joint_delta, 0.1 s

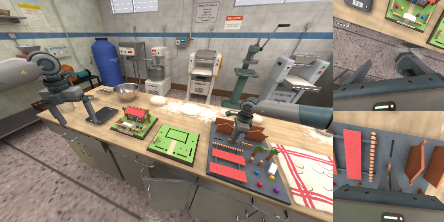R joints 96 66 -109 100 -90 77 -30, 569 -464 41, 0 0 -100, 89 -45 0, 6. L joints 105 57 -88 102 -79 102 -133, 575 365 252, 0 0 -100, 0 -100 0, 128. Torso joints 752. Base. Camera 143 -8 594, 81 -7 -58, -9 -100 0

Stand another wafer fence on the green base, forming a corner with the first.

R502500501501501503500494 B500500500
